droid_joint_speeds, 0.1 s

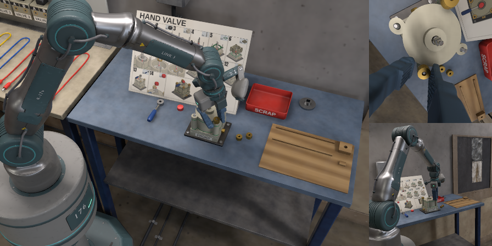R joints -33 26 98 5 44 73, 524 340 110, 14 16 -98, 67 72 21, 29. Torso joints 110. Base. Camera 730 -507 1055, -24 62 -75, 94 35 -1

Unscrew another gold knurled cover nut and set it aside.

[0.00, 0.00, 0.00, 0.00, 0.00, 0.00, 0.79, 0.000, 0.000, 0.000, 0.00]
